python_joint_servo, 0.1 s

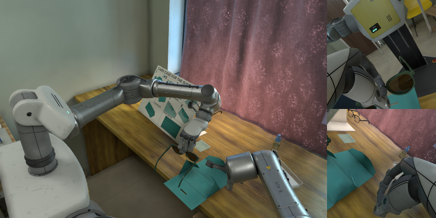R joints 80 74 -72 110 -102 51 -141, 602 -179 870, 2 10 -99, 92 38 6, 0, tips 19 47 120, 23 57 121, 7 48 71, -11 45 63. L joints 91 34 -70 74 144 -104 -95, 559 30 896, -21 -6 -98, 93 29 -22, 0, tips 18 -43 122, 19 -58 124, 7 -48 70, -11 -46 62. Torso joints 539. Base. Camera 12 -552 1565, 51 69 -51, 81 -59 2
right.servo_j([1.390, 1.293, -1.257, 1.917, -1.776, 0.884, -2.459])
right.gripper.move(0.000)
right.move_thumb(0.019, 0.047, 0.120)
right.move_index(0.023, 0.057, 0.121)
right.move_middle(0.007, 0.048, 0.071)
right.move_ring(-0.011, 0.045, 0.063)
left.servo_j([1.594, 0.593, -1.225, 1.291, 2.521, -1.821, -1.662])
left.gripper.move(0.000)
left.move_thumb(0.018, -0.043, 0.122)
left.move_index(0.019, -0.058, 0.124)
left.move_middle(0.007, -0.048, 0.070)
left.move_ring(-0.011, -0.046, 0.062)
torso.move(0.539)
base.move(0.000, 0.000, 0.000)

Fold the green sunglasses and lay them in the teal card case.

right.move_thumb(0.021, 0.055, 0.116)
right.move_index(0.023, 0.049, 0.116)
right.move_middle(0.007, 0.048, 0.068)
right.move_ring(-0.011, 0.046, 0.060)
left.servo_j([1.596, 0.479, -1.234, 1.192, 2.487, -1.880, -1.744])
left.move_thumb(0.019, -0.047, 0.120)
left.move_index(0.020, -0.054, 0.122)
left.move_middle(0.007, -0.048, 0.069)
